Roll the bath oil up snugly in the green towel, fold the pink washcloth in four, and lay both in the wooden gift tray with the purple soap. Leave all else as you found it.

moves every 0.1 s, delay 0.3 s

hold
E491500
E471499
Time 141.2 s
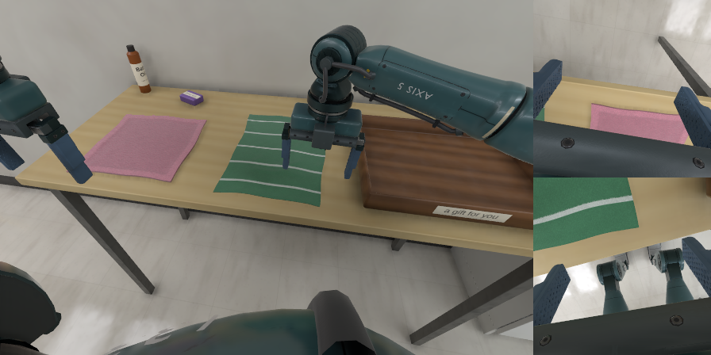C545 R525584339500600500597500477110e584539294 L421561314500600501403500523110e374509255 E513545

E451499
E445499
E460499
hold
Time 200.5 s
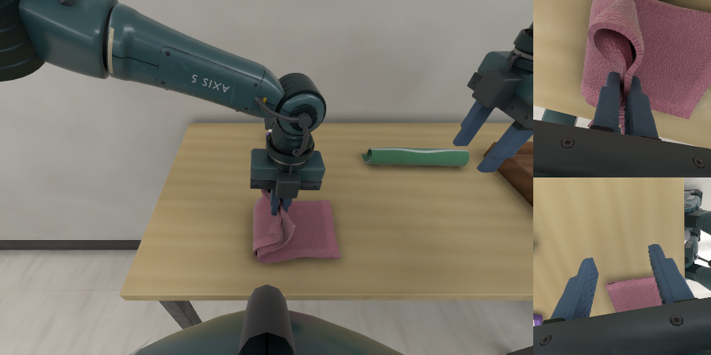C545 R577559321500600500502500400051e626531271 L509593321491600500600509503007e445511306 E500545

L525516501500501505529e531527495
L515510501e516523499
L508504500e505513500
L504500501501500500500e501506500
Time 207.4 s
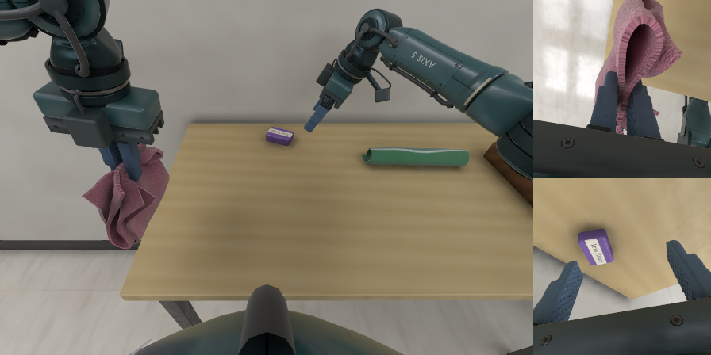C545 R526580383459590516463499407083e584542307 L450562313486599502599514498010e389511282 E500545

hold
hold
hold
L501500500
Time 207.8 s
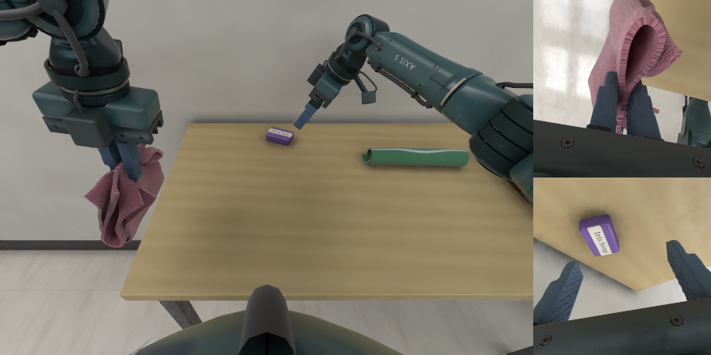C545 R523582387457588518461500408083e577543309 L450562313486599502599514498010e389511282 E500545

hold
B501501500
B503502500
B504503500
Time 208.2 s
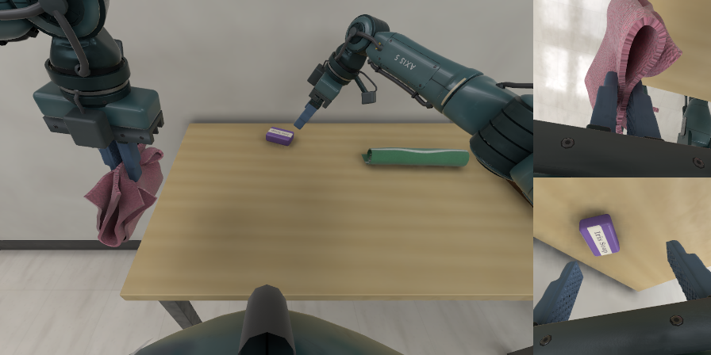C545 R523582387457588518461500408083e577543309 L450562314486599502599514498010e389511282 E500545

B505503500
B507504500
B508504500
B508505500
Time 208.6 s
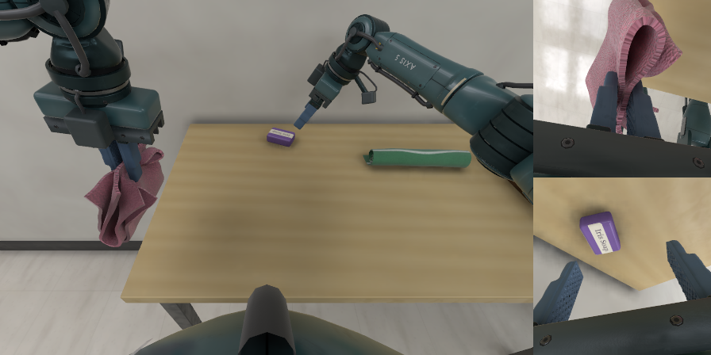C545 R523582387457588518461500408083e577543309 L450562313486599502599514498010e389511282 E500545

B508505500
B509505500
B509505501
B509505501
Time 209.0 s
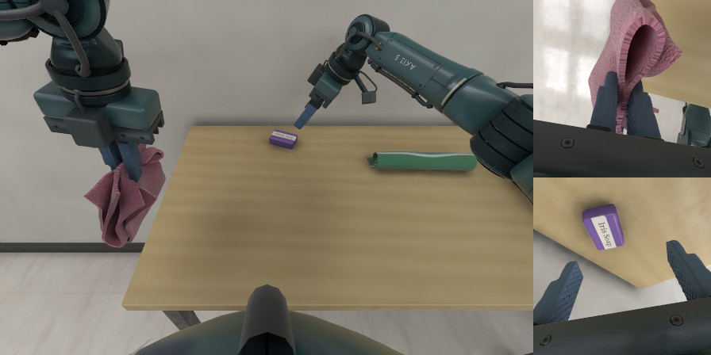C545 R523582387457588518461500408083e577543309 L450562313486599502599514498010e389511282 E500545

B508505500
B507504500
B506504500
B506503500
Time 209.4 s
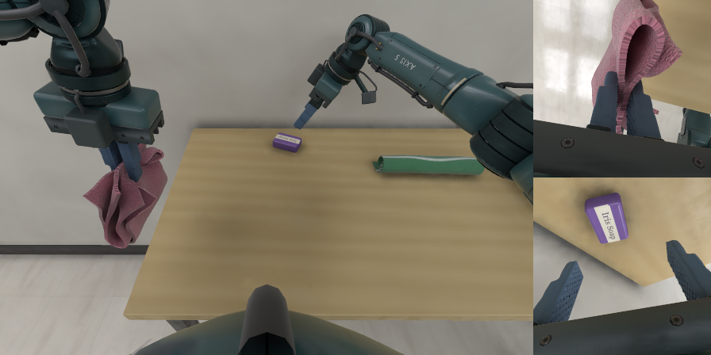C545 R523582387457588518461500408083e577543309 L450562314486599502599514498010e389511282 E500545

B504502500
B503501500
hold
hold
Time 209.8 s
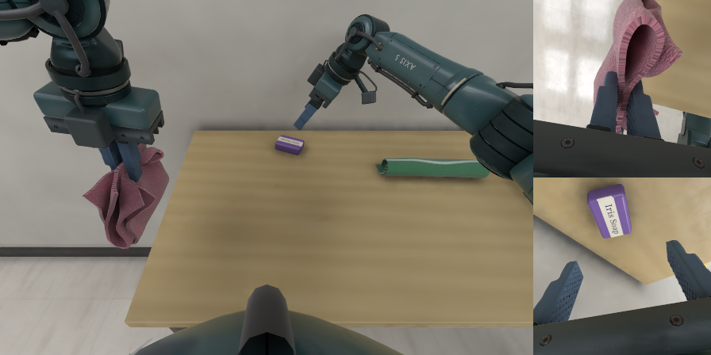C545 R523582387457588518461500408083e577543309 L450562314486599502599514498010e389511282 E500545

hold
hold
hold
hold
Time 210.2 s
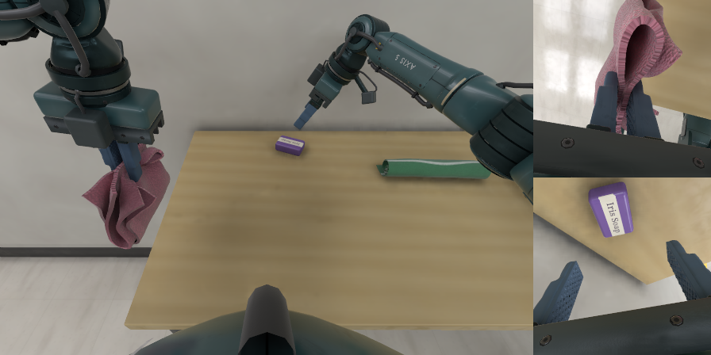C545 R523582387457588518461500408083e577543309 L450562314486599502599514498010e389511282 E500545

hold
hold
hold
hold
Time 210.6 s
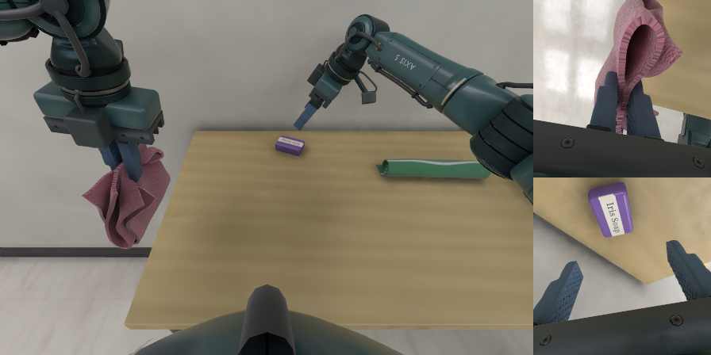C545 R523582387457588518461500408083e577543309 L450562314486599502599514498010e389511282 E500545

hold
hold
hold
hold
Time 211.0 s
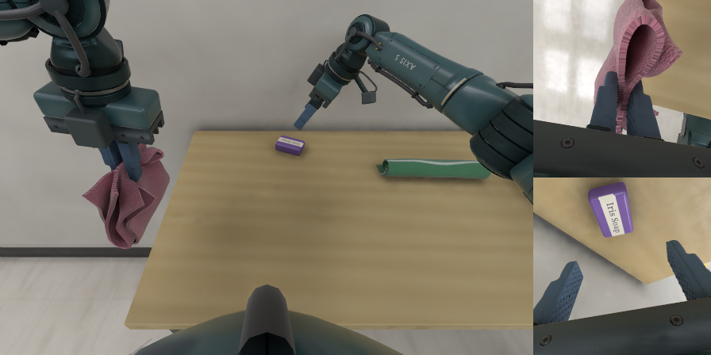C545 R523582387457588518461500408083e577543309 L450562314486599502599514498010e389511282 E500545

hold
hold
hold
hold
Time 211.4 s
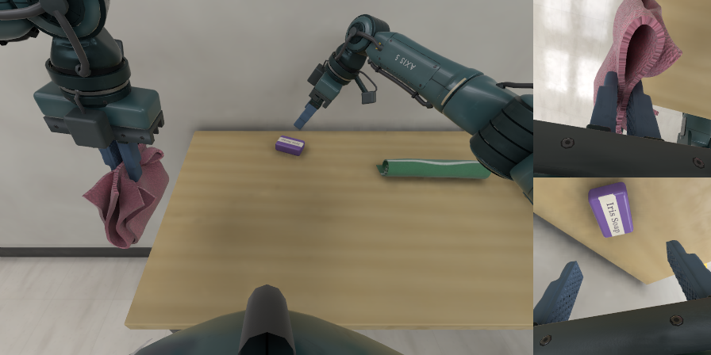C545 R523582387457588518461500408083e577543309 L450562314486599502599514498010e389511282 E500545

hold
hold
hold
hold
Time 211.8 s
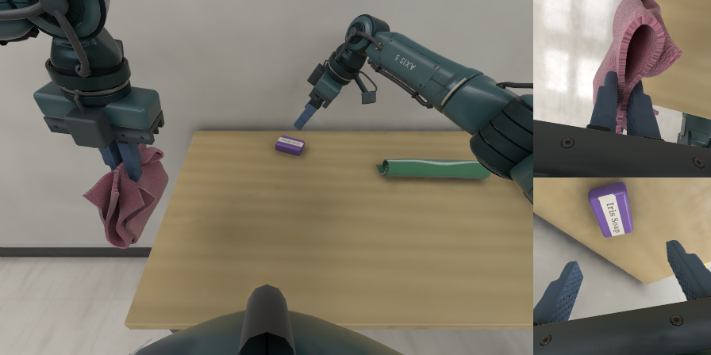C545 R523582387457588518461500408083e577543309 L450562314486599502599514498010e389511282 E500545

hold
R497516504
R495533508500501500500
R493542509
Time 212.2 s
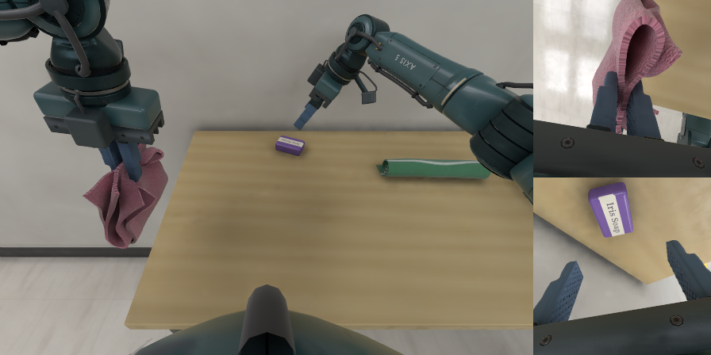C545 R523582387457588518461500408083e577543309 L450562314486599502599514498010e389511282 E500545

R494539509
R493532507
R492526506500501500500
R490522505
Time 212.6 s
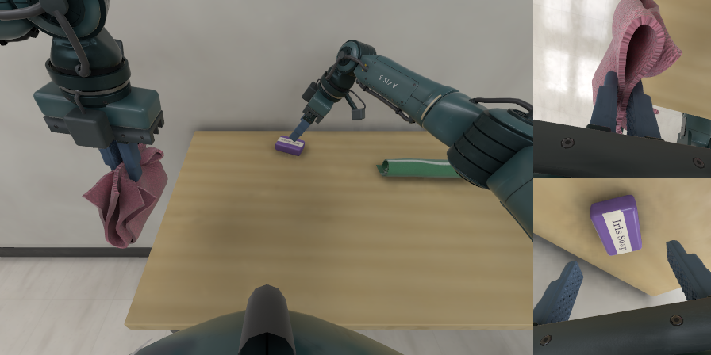C545 R521595390457588518460499408083e572547310 L450562313486599502599514498010e389511282 E500545

R491519505
R494512503
hold
hold
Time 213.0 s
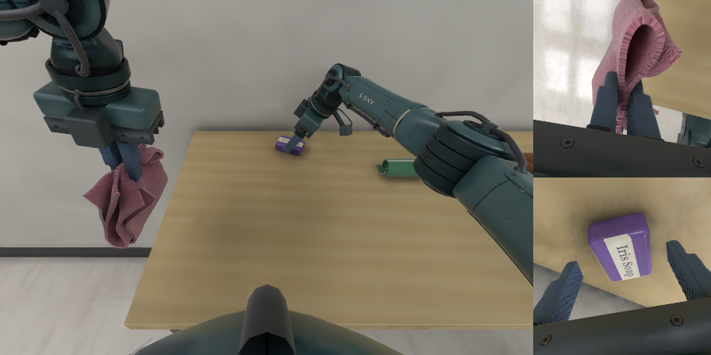C545 R518605392457588518459499409083e563552310 L450562314486599502599514498010e389511282 E500545

R501499500501500500493
hold
R500500500500500500493
R499500500500500500493
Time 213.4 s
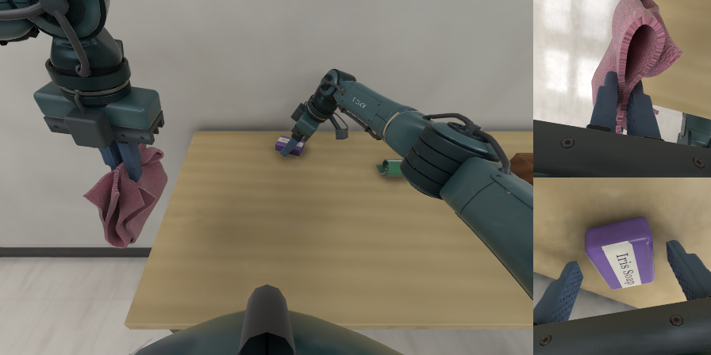C545 R516608393457588519459499409083e558552311 L450562314486599502599514498010e389511283 E500545

R499499500500500500493
R501500500500500500493
R500500500500500500493
R500500500500500500493
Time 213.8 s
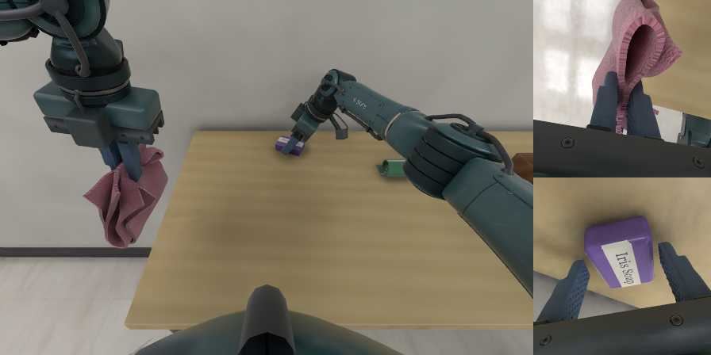C545 R516608393457588519460500409069e559553310 L450562314486599502599514498010e389511282 E500545

R500500500500500500493
R500500500500500500493
R500500500500500500493
hold
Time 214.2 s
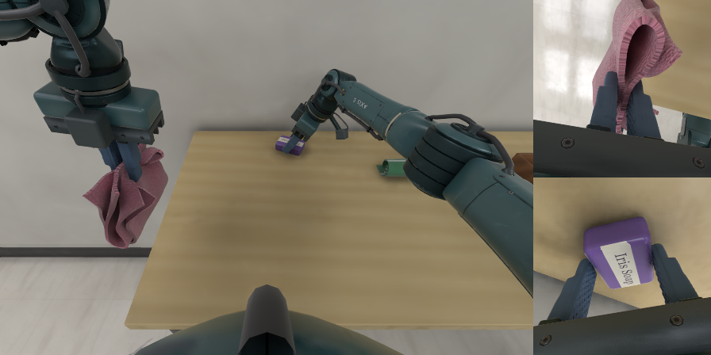C545 R516608393457588519460500409051e560553310 L450562314486599502599514498010e389511282 E500545

R500500500500500500493
R500500500500500500504
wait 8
R501500500
hold
hold
hold
R500485500 L516500500
R500469499 L529500500
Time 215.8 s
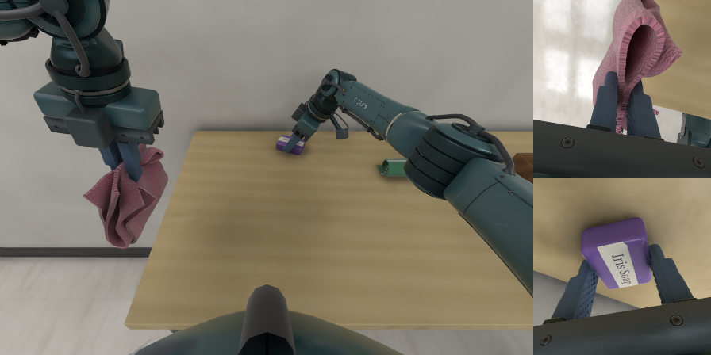C545 R516608393457588519460500409050e560553310 L450562314486599502599514498010e389511282 E500545

R501459495 L524500500
R501458490
R499456483
R499456478
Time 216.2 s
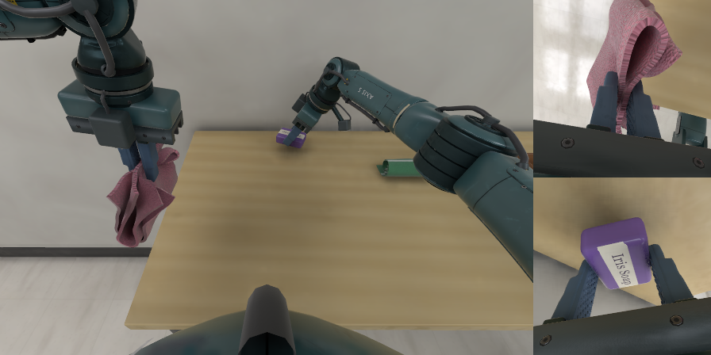C545 R516600393457588519459500409050e562550311 L458562313486599502599514498010e394510286 E500545

R502463472499498500500
R503472466499496500500
R504483459500494500500
R506493453500493501500
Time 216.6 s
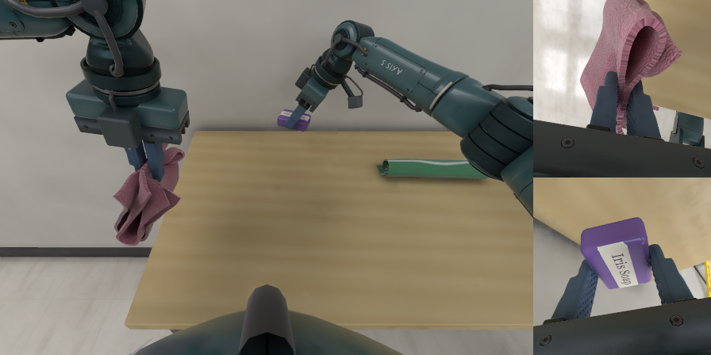C545 R517581385457588520460501409050e575544310 L459562314486599502599514498010e395510287 E500545

R507498449499492501500
R507500447499492500500
R506500447499491500500
R506501447499491500500
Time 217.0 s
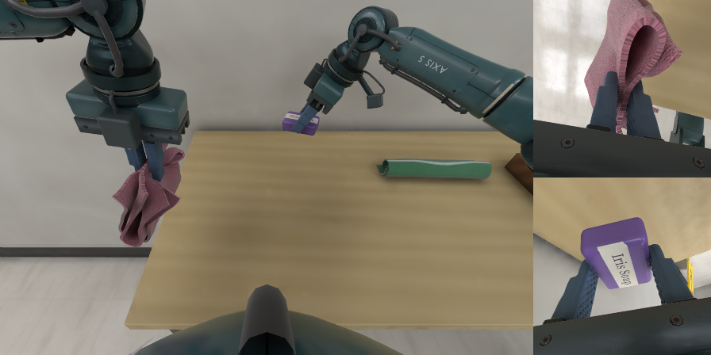C545 R519575367455588516467501405050e590542305 L459562314486599502599514498010e395510287 E500545

R507500448499491500500
R507500448499491500500
R507500447499491500500
R507500448499492501500
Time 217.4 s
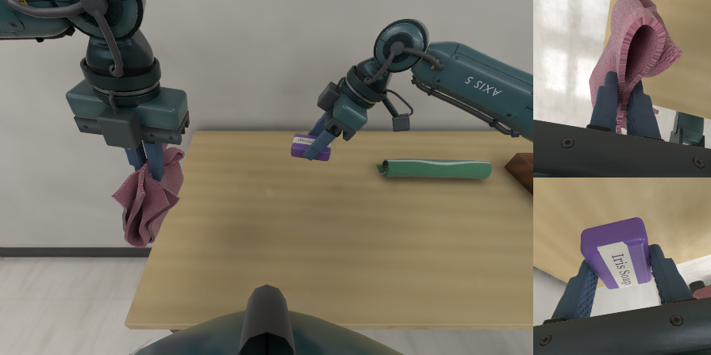C545 R522575345454588511479501402050e604544296 L459562314486599502599514498010e395510287 E500545

R507500448499492501500
R506500451499492500500
R503500469499494500500
R501500489
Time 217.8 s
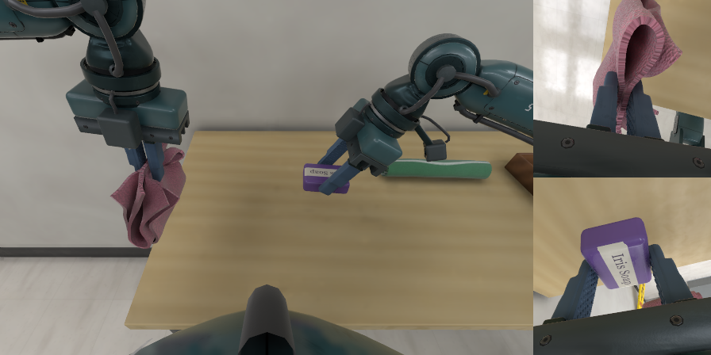C545 R525575322453588505491500400050e614545287 L459562314486599502599514498010e395510287 E500545

hold
hold
hold
hold
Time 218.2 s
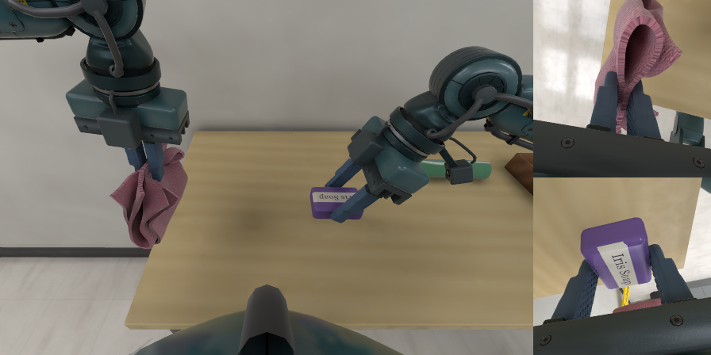C545 R526575312453588501497500400050e618545282 L459562314486599502599514498010e395510288 E500545

B500499500
B500498500
B500496500
B500494500
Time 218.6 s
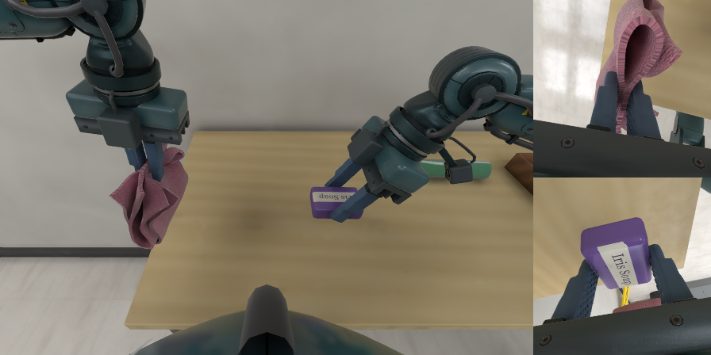C545 R526575312453588501497500400050e618545282 L459562314486599502599514498010e395509287 E500545

B500492500
B500490500
B500489500
B500488500
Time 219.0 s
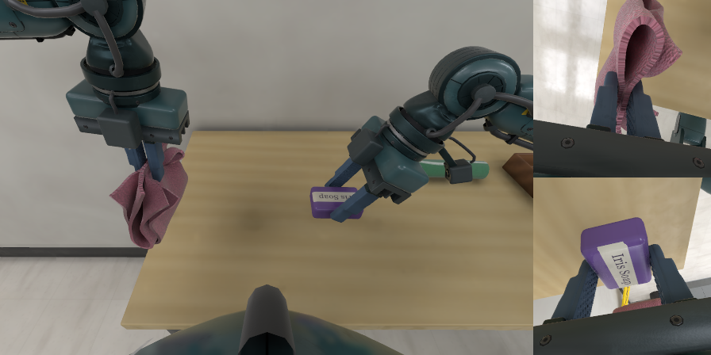C545 R526575312453588501497499400050e618545282 L459562314486599502599514498010e395509287 E500545

B500486500
B500484500
B501482500
B501481500
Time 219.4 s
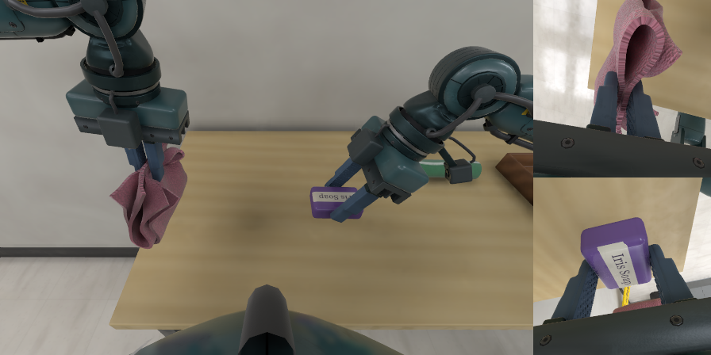C545 R526575312453588501497499400050e618545282 L459562314486599502599514498010e395509287 E500545

B500479500
B500478500
B500476500
B500475500
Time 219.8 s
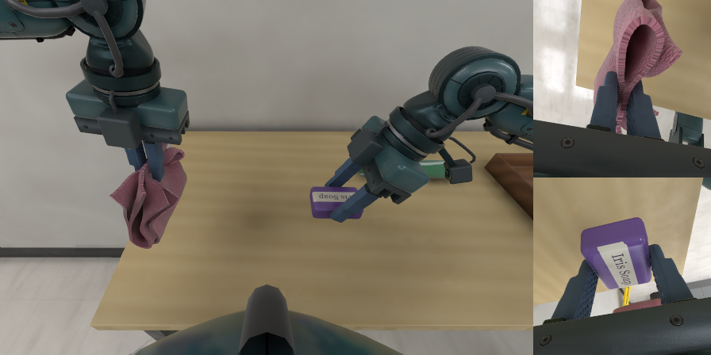C545 R526575312453588501497499400050e617545282 L459562314486599502599514498010e394509287 E500545

B500473500
B500472500
B501471501
B501470501
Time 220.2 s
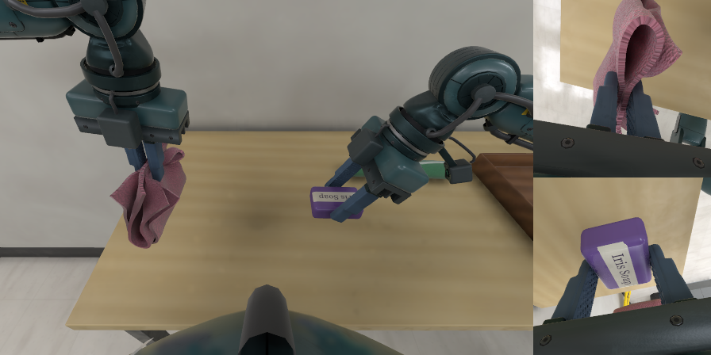C545 R526575312453588501497499400050e617545282 L459562314486599502599514498010e394509287 E500545

B500469500
B500468500
B500466500
B501465500
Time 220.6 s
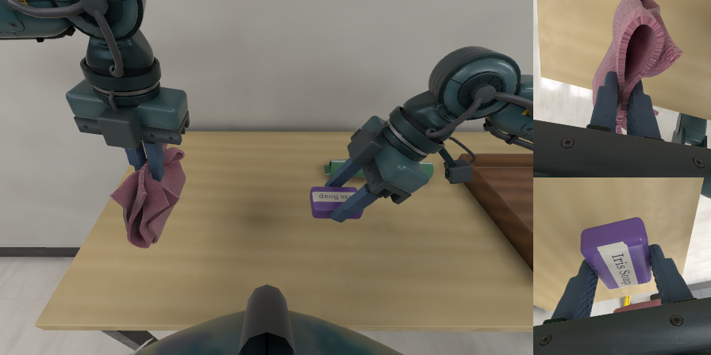C545 R526575312453588501497500400050e618545282 L459562314486599502599514498010e395509287 E500545

B501464500
B500464500
B500463500
B500462500
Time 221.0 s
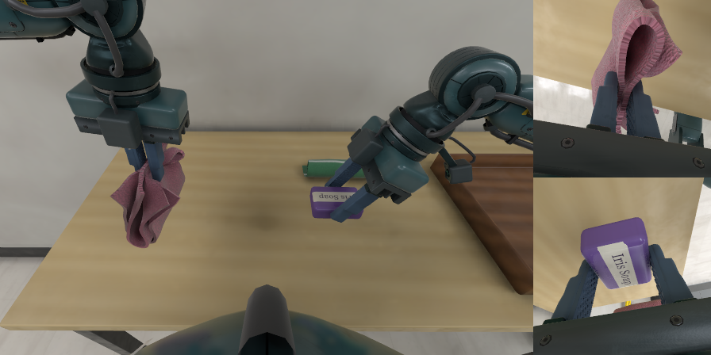C545 R526575312453588501497500400050e618545282 L459562314486599502599514498010e395509287 E500545

B501461500
B501460500
B500460500
B500460500
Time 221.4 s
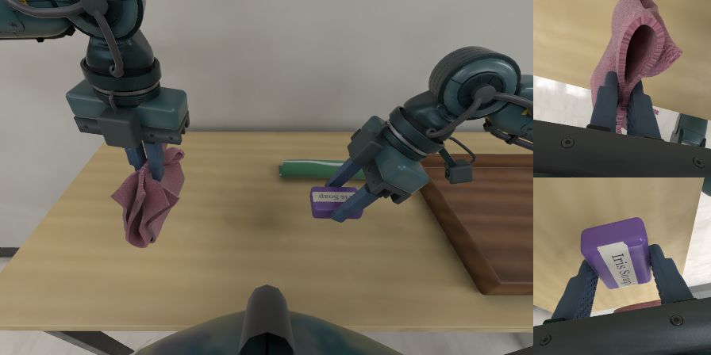C545 R526575312453588501497500400050e616545282 L459562314486599502599514498010e393509287 E500545

B500460501
B501459501
B501458500
B500458500
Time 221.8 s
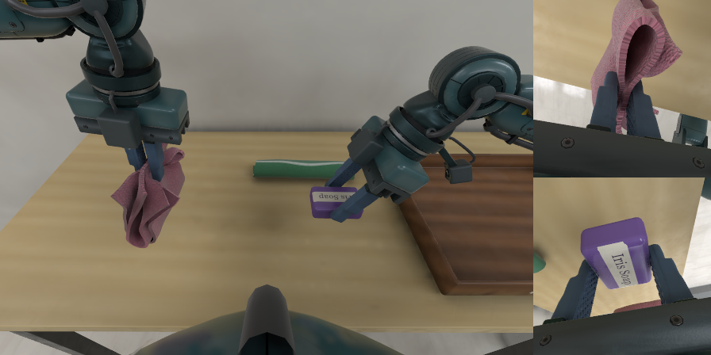C545 R526575312453588501497500400050e616545282 L459562314486599502599514498010e393510288 E500545

B500458500
B500458500
B501459500
B501459500
